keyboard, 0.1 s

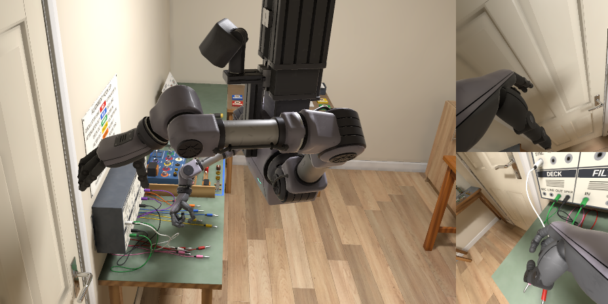R -123 1146 1507, 53 64 -55, -85 36 -39, 7, tips 16 31 108, 22 62 110, 5 43 74, -11 40 66, -27 37 59. L -209 483 780, -17 98 14, 98 16 8, 96, tips 15 12 123, 26 -105 124, 5 -106 125, -16 -106 122, -40 -102 103. Base. Camera 2103, 2 47 88, 100 -4 0

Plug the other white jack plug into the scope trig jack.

R> d6 f10 w6 i1 q8 j6
